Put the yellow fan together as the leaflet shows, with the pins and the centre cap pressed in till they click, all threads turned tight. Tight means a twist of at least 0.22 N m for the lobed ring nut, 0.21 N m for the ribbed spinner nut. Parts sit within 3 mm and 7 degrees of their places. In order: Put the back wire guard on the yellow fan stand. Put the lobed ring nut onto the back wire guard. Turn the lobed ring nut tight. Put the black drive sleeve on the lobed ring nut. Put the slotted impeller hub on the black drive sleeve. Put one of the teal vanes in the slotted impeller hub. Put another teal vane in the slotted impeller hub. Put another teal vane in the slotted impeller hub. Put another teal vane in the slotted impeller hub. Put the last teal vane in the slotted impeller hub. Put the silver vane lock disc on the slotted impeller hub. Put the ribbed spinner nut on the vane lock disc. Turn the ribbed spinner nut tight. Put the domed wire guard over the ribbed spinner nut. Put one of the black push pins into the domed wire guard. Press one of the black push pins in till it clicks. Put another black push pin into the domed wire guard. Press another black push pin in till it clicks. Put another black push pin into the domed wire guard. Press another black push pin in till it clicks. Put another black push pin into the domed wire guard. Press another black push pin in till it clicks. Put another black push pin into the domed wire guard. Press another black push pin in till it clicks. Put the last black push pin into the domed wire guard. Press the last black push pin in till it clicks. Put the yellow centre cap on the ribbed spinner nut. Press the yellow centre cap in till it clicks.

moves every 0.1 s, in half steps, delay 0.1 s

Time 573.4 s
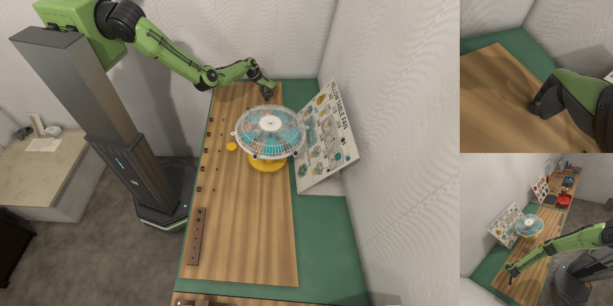C552 R537718513500599487600500497000t516537624i517552625m507545562r490543555e464650466

Rt500502500i500498500
Rt500499500i500501500
Rt500498500i500502500
Rt500497499i499503499
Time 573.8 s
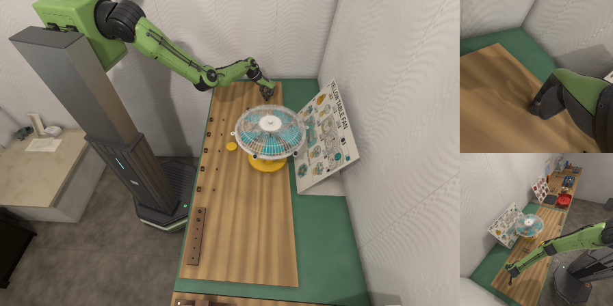C552 R537718513500599487600500498000t515536624i516553626m507545562r490543555e464650466

Rt500496500i499507500
Rt501490500i498519500m500499505r500498504
Rt500493501i498522499m500498507r500499505
Rt500497500i498519497m500499508r500499505
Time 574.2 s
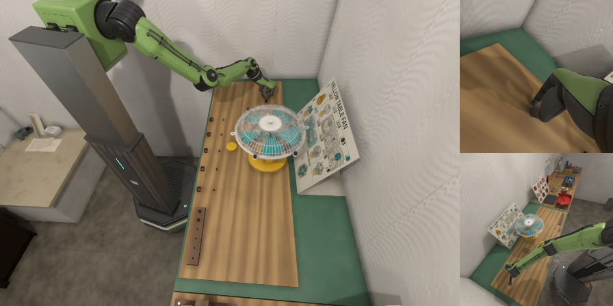C552 R537718514500599487600500498002t515533624i516553626m507545562r490543556e464650466

Ri499512497r500499506
Rt500505500i500504499m499500505r500498506
Rt502520495i503481498m500500502r500499503
Rt504536485i506463490m500500498r500500498
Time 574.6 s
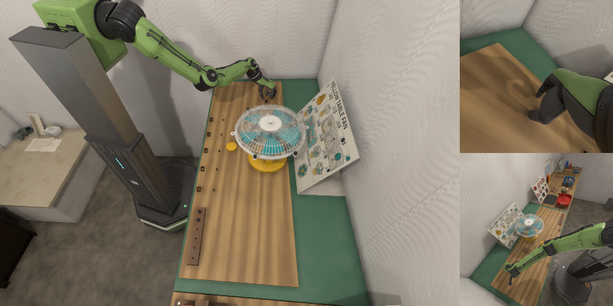C552 R537718514499599487600500497018t515527624i514575623m506543572r490541564e464650466

Rt506543476i508455480m500500497
Rt504526484i506471485m500500497r500500497
Rt498481506i498511505m500499503r500500503
R500492503500502500500t498480506r500500504
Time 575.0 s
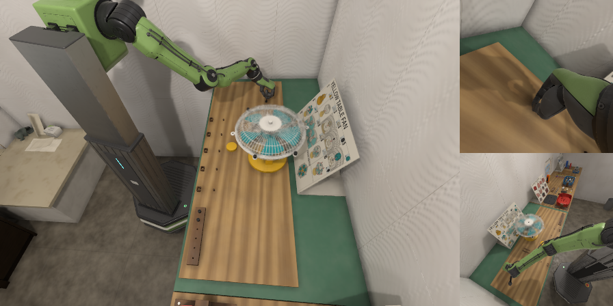C552 R537719513499599487600500497000t517547618i517555621m506543570r490540562e464650466

R499486506500504500500t498481505i498511504m500500504
R499484506502506499500
R500486503503508500500i500502500
R500484500504516499500t500499500i500501500
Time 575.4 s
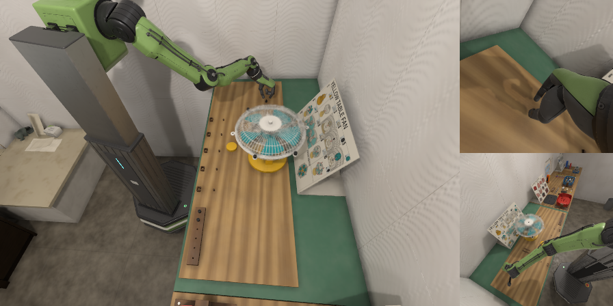C552 R537717514499599488600500496010t515529624i515565626m507543574r490540566e464650466

R500480500507522499500
R499480496510526497500
R498482491513526494500
R496488485517514486500
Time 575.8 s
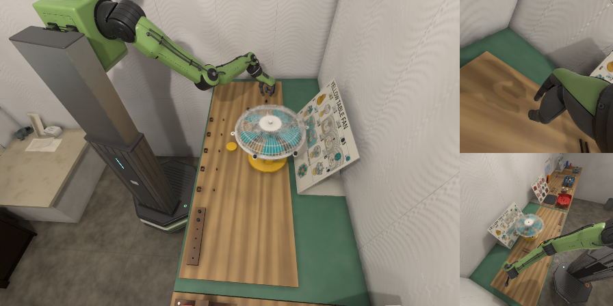C552 R537713514499600493598499480013t515527624i515566626m507543574r490540566e465649466

R493496479522502482500t500501500
R492500478525494480500
R492502481526488481500
R493504482527486486500
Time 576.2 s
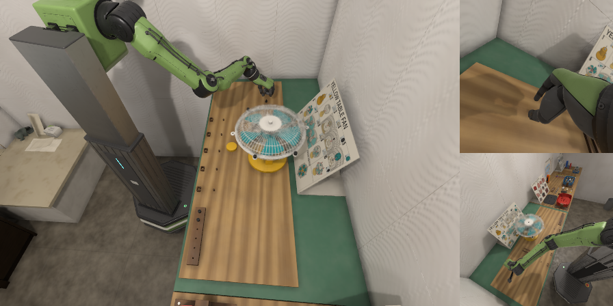C552 R536711511511599508596491475012t515528624i515566626m507543574r490540566e464650453

R495504481528486490500
R495504481529486494500
R495504481530486496500
R495504478533488502500
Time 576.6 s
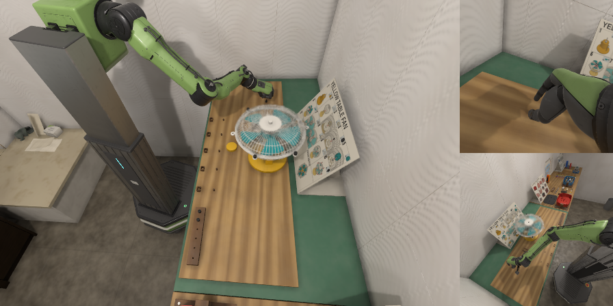C552 R535712508517594529598487483012t515528624i515566626m507543574r490540566e464646438

R496504477532492504500
R496504480528496508500
R496504483526498510500
R499504486519500507500
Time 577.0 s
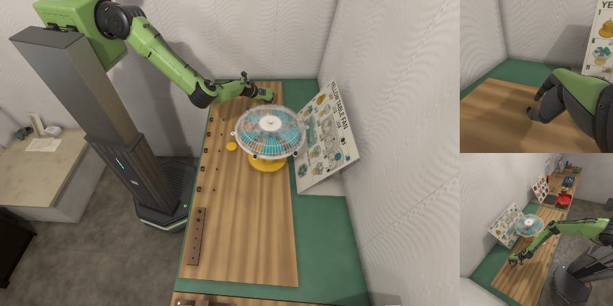C552 R534712504512585551599494487012t515528624i515566626m507543574r490540566e466640429

R500502490512502505500
hold
hold
R500500500500500500500
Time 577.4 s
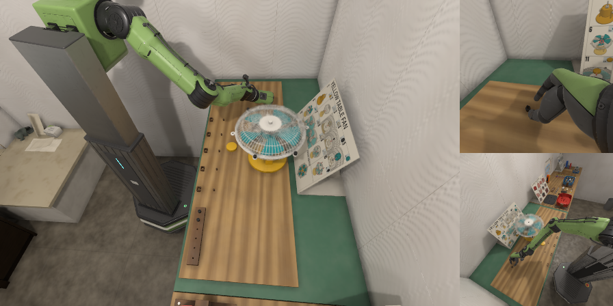C552 R534712502509580559599500486012t515528624i515566626m507543574r490540566e466638427

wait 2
Rt500503500i500495500
Rt500504500
Rt500504500i500494500
Rt500504500i501494500
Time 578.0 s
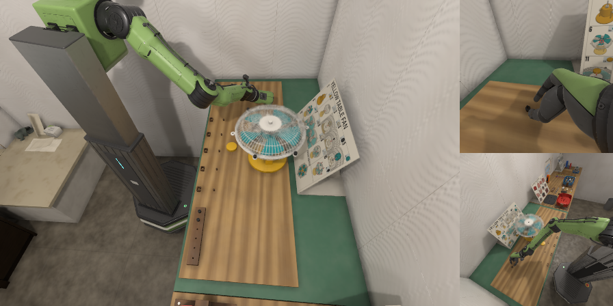C552 R534712502509580559599500486008t515530624i515563626m507543574r490540566e466638427

Rt500504500i501494500
Ri501494500
Rt500504500i501494500
Rt500504500i501495499
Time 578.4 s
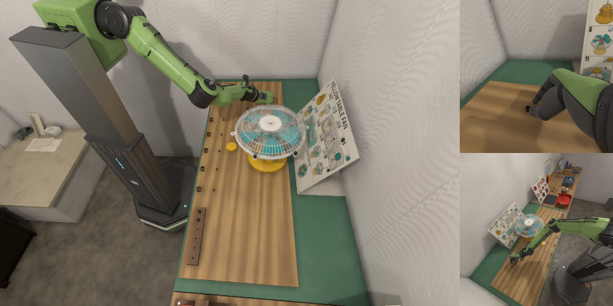C552 R534712502509580559599500486001t515534624i516557626m507543574r490540566e466638427

Rt500504500i500496499
Rt500504500i500497499
Rt500504500
R501506502t500505500
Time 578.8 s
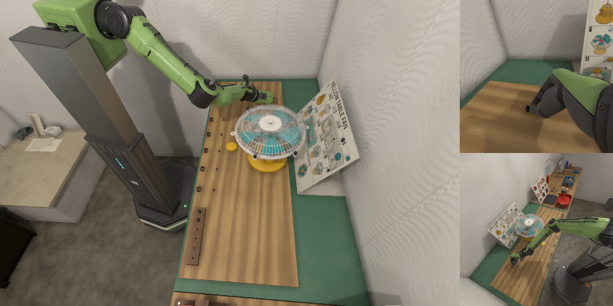C552 R534712502509580559599500486000t515538624i517552626m507543574r490540566e466638427

R504512505t500503499i501496499
R504514505500502500500t500505498i501494498m500500498r500500498
R505512506m500500497r500500497
R504512505500502500500m500500497
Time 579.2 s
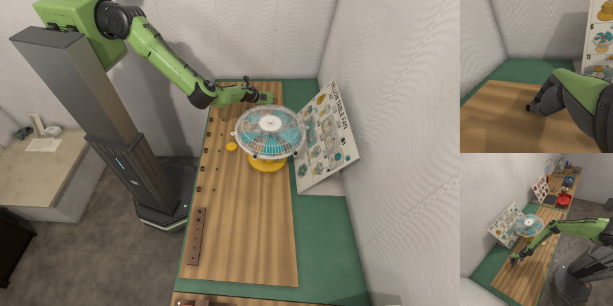C552 R534714503509580559599500486000t515540625i517552626m507543574r490540566e465640428

R503510503m500500497r500500497
R503506500500502500500r500501498
Rm500501498r500501498
hold
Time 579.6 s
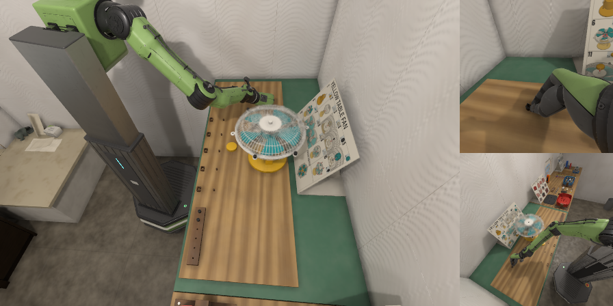C552 R535717503509580559599500485000t515540624i517551625m507543570r490541562e464642430

Ri501496499
R498498501t501504499m500500499
R499498506
R499498511500502500500
R499498514
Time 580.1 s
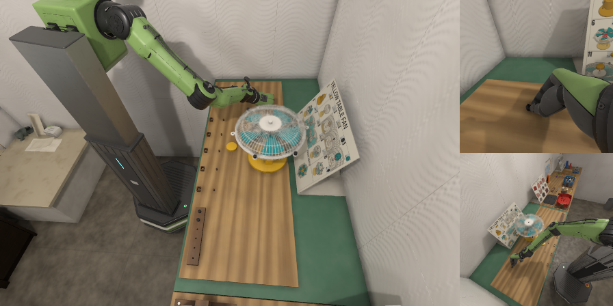C552 R535716504510580559599500484000t515540624i517551626m507544568r490542561e464643431

R500500513500502500500t500504498
R500500510500502500500
R500498510500502500500
R502498512500502500500t501508497i501492497r500500499
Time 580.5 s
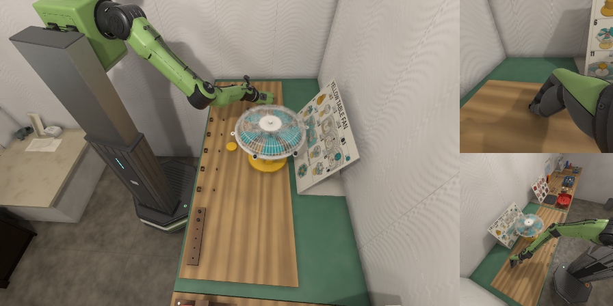C552 R535716506511580559598500482000t515539624i517551625m507544568r490542561e464644433

R502500512500502500500t501509497m500500498r500501497
R500500510500502500500i501492497m500500497
R502500512500502500500r500501497
R500500513500502500500t501509498i501492497m500500497r500501498
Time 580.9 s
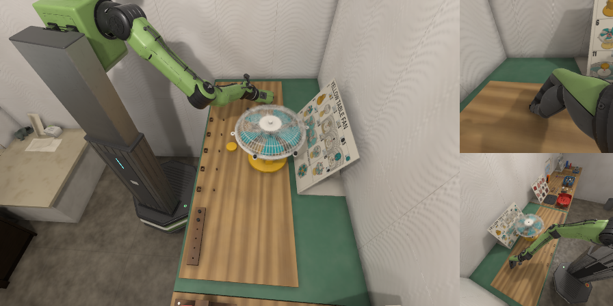C552 R536716508512580559598500481000t515540624i517550625m507544567r490542559e463645435

R500502510500502500500m500501498
R500500510m500501498r500500499
R502502509t501509497
hold
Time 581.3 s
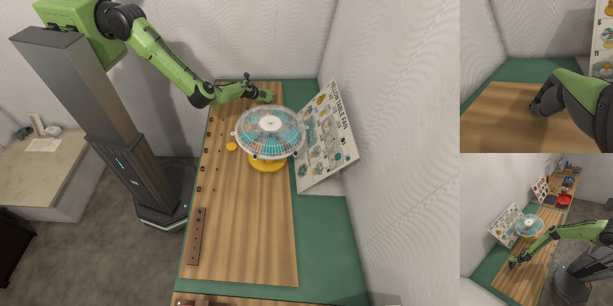C552 R536716511512580559598500480000t515540624i517550625m507545564r490543557e463647437

hold
Rt501506498i501494498m500500501
Rt501503499i501497499m500499502r500499502
Rm500499503
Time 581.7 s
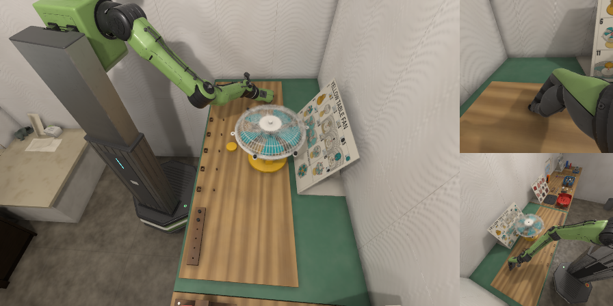C552 R536717512513580559598500479000t514541624i517550625m507545563r490543556e463647437

R495498494507490499500t501501500i500499500m500499504r500499504
R494498489513482497500t501495500i499506500m500500506r500499505
R495500488512484498500t501492500i498511500m500500506r500498507
R499500496504496499500t501492500m500500506r500499505
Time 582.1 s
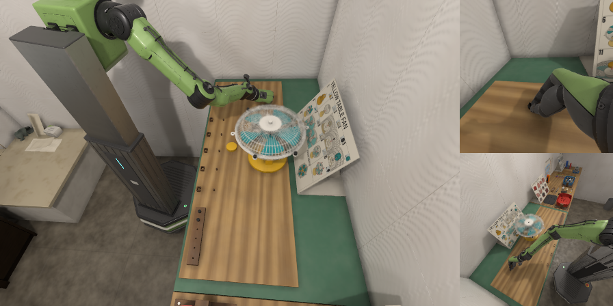C552 R535716511509577563599500486000t514539624i517552626m507544568r490541560e463646435

R502500506493510501500m500500502r500499504
R504500515486520501500m500500502r500500502
R503500513488514502500
R501500504496506501500
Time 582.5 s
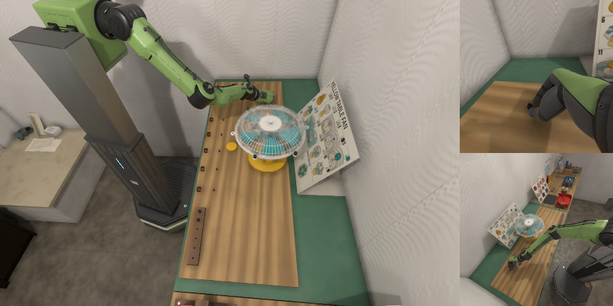C552 R536717511511579560598500482006t515532624i515562625m507544573r490540566e463647436

hold
hold
R500498503503498500500
R499498506504496499500
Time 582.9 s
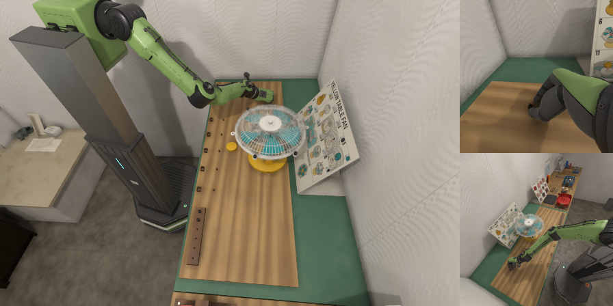C552 R536717511513580559598500479007t515531624i515562626m507544574r490540566e463647437

R499500506504494499500
R501502504504494499500
R501502504506496501500
R499500506506496501500
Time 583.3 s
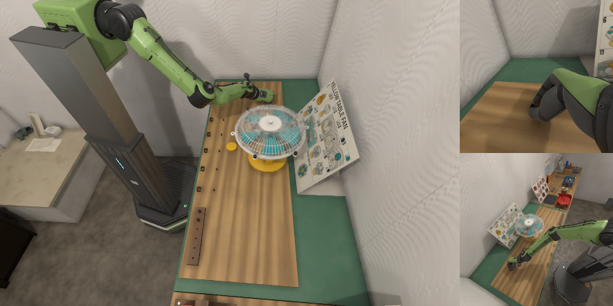C552 R536717513511578562598500482007t515531624i515562626m507544574r490540566e462647438

hold
hold
R500500500500500500500
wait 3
Rt500505500i501495500
R500500503
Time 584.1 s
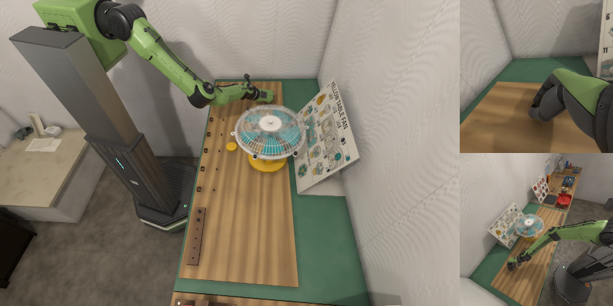C552 R536717513510576564599500484007t515531624i515562626m507544574r490540566e462648438

Rt500505500i501494500
Rt499504500i500494500
Rt499504500i500495500
Rt500504500i501495499
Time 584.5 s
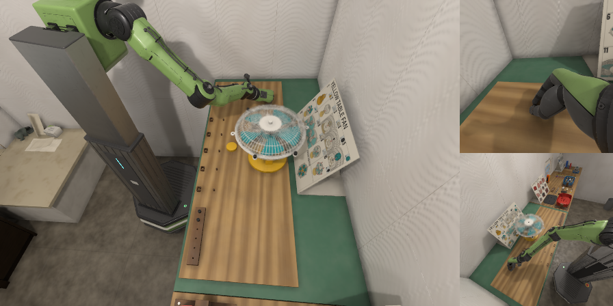C552 R536717514510576564599500484000t515537624i516556626m507544574r490540566e462648438

Rt501502499
Rt501507497i501492497m500500498r500500498
R500500500t501506497m500500497r500500497
Rt500505499i500496499m500500497
